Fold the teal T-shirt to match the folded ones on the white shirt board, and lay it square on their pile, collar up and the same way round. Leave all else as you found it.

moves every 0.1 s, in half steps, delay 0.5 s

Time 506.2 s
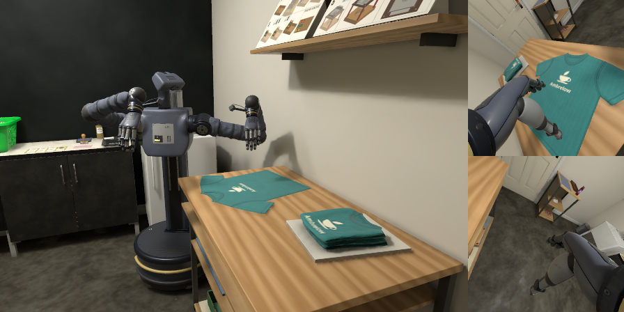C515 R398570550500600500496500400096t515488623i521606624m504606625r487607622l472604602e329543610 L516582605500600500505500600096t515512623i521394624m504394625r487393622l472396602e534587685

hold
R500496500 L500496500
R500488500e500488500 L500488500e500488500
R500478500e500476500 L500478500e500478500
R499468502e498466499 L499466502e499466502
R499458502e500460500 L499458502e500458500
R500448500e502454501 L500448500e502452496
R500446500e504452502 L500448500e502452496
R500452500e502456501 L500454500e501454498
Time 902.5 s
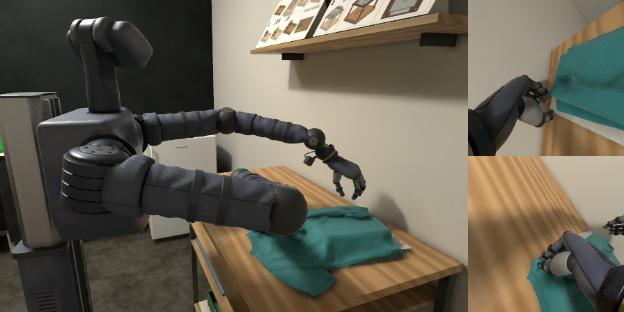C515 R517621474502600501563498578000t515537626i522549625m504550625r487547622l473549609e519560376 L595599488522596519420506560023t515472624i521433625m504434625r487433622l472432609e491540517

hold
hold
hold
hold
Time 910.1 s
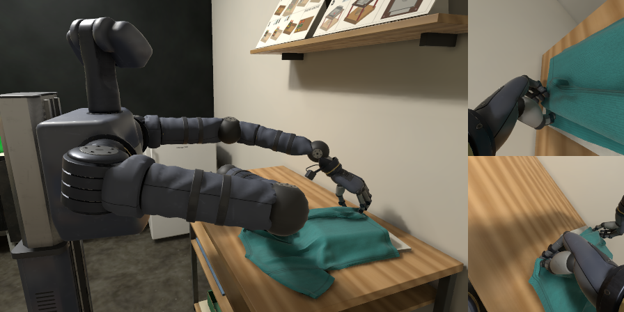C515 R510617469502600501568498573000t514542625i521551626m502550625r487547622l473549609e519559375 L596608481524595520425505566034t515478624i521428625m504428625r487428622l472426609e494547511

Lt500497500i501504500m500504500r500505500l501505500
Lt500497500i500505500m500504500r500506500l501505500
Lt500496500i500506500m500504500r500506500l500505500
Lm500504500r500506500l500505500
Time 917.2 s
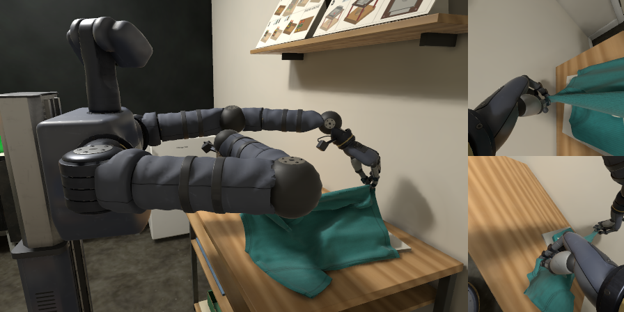C515 R510589454502600501568498573000t514543625i522551626m501550625r487547622l473549609e519542357 L601581471524595520425505566000t517446622i521433626m505461621r487451622l472449609e497536498

R503488473 L503484482
R504490476 L503486482
R503490477 L503488484
R502492481 L501490487
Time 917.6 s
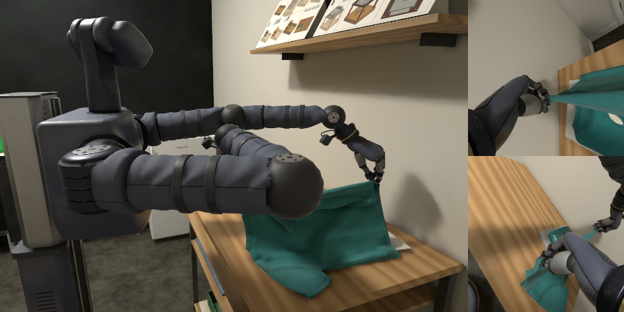C515 R511585447502600501568498573000t514543625i522551626m501550625r487547622l473549609e517539350 L602577467524595520425505566000t517446622i521433626m505461621r487451622l472449609e497534491

R503494484 L500492489
R501496492 L501494494
hold
hold
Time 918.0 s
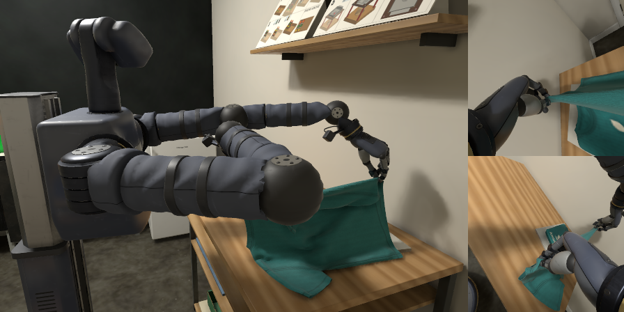C515 R512583442502600501568498573000t514543625i522551626m501550625r487547622l473549609e515538344 L603574463524595520425505566000t517446622i521433626m505461621r487451622l472449609e498534484

R500500500
hold
L498500499
hold
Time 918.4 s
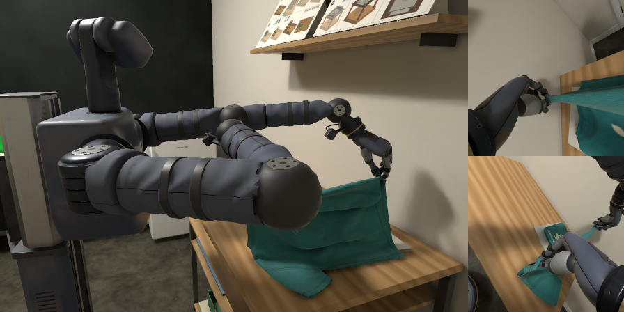C515 R512581439502600501568498573000t514543625i522551626m501550625r487547622l473549609e514538342 L603572461524595520425505566000t517446622i521433626m505461621r487451622l472449609e498534480

hold
hold
hold
hold
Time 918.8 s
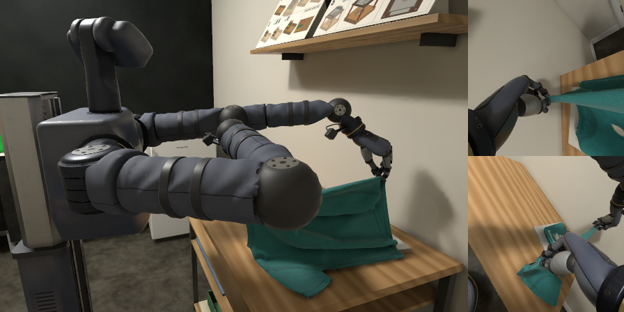C515 R512581439502600501568498573000t514543625i522551626m501550625r487547622l473549609e514538342 L603572461524595520425505566000t517446622i521433626m505461621r487451622l472449609e498534481

hold
R497502507 L499500508
R495504515 L498502514
R493506521 L498504521
R492508523 L495508522
R492510523 L492508523
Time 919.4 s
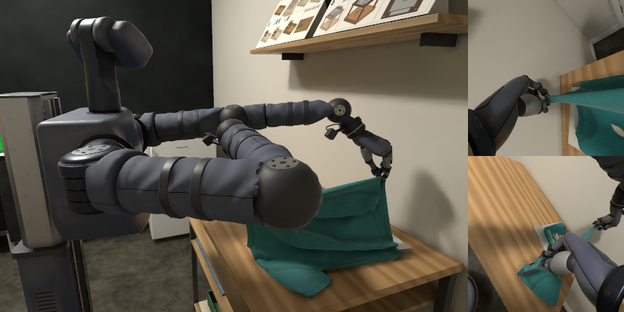C515 R512581439502600501568498573000t514543625i522551626m501550625r487547622l473549609e514538342 L603572461524595520425505566000t517446622i521433626m505461621r487451622l472449609e498534481

R493510525e510500528 L492508523
R493512527e509500534 L493510525
R492514529e510502533 L493512525
R492516529 L492516529
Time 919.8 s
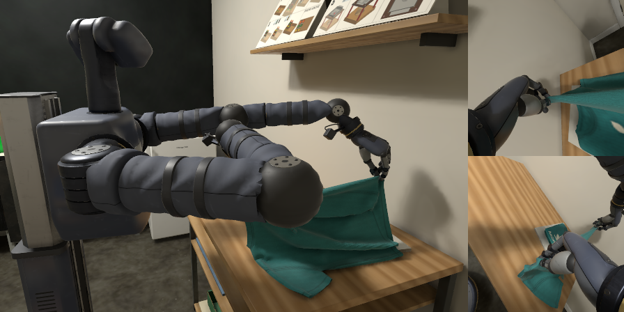C515 R511583443502600501568498573000t514543625i522551626m501550625r487547622l473549609e516539346 L603573465524595520425505566000t517446622i521433626m505461621r487451622l472449609e498533489

R490518528 L491518526
R493518527 L491518526
R493520527 L491518526
R490524528 L493522527
